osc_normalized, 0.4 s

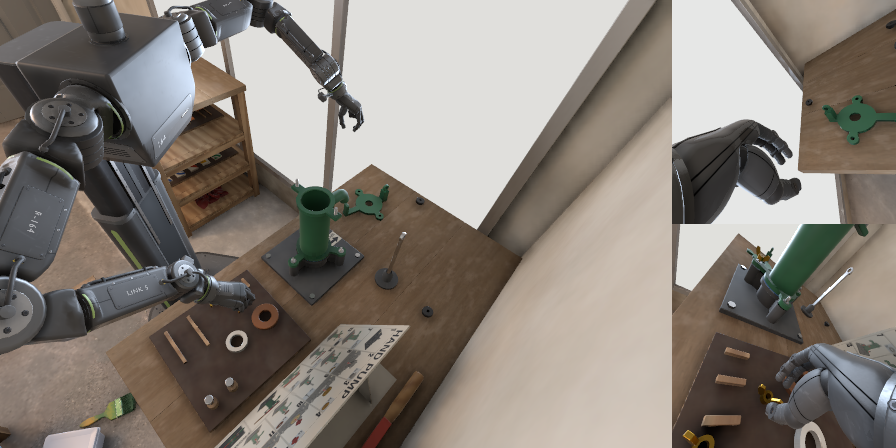R 315 -268 49, 0 0 -100, 92 39 0, 27, tips 13 19 104, 20 59 105, 5 59 105, -8 34 56, -18 33 50. L 521 358 202, 0 0 -100, -100 0 0, 25, tips 12 -20 104, 20 -58 105, 5 -58 105, -9 -34 56, -18 -33 50. Base. Camera 562 -610 839, -3 64 -77, 99 14 7

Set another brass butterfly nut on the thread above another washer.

[-0.003, 0.004, -0.103, 0.000, 0.000, 0.007, 0.33, 0.000, 0.000, 0.000, 0.000, 0.000, 0.000, 0.000, 0.000, 0.000, 0.000, 0.000, 0.000, 0.000, 0.000, 0.000, 0.000, 0.000, 0.000, 0.000, 0.000, 0.000, 0.37, 0.000, 0.000, 0.000, 0.000, 0.000, 0.000, 0.000, 0.000, 0.000, 0.000, 0.000, 0.000, 0.000, 0.000, 0.000, 0.000, 0.000, 0.000]
